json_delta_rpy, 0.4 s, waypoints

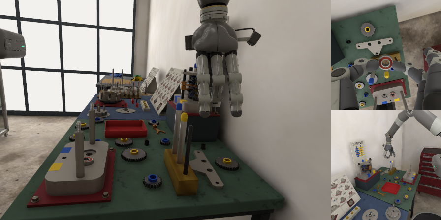R 643 -323 214, 10 -9 -99, -46 -89 3, 27, tips 0 -27 158, 30 96 176, 0 24 160, -30 96 176. Base. Camera 356 -711 300, 37 89 -25, 93 -37 8

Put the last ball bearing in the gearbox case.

{"arm": {"position": {"x": -102.5, "y": 46.2, "z": -10.1}, "rotation": {"roll": -0.1, "pitch": 0.5, "yaw": 29.8}, "grip": 0.08, "thumb": {"thumb_x": 0.0, "thumb_y": 7.2, "thumb_z": -3.4}, "index": {"index_x": 0.0, "index_y": -0.1, "index_z": -0.2}, "middle": {"middle_x": 0.0, "middle_y": -11.5, "middle_z": -4.9}, "ring": {"ring_x": 0.0, "ring_y": 0.4, "ring_z": -0.3}}}
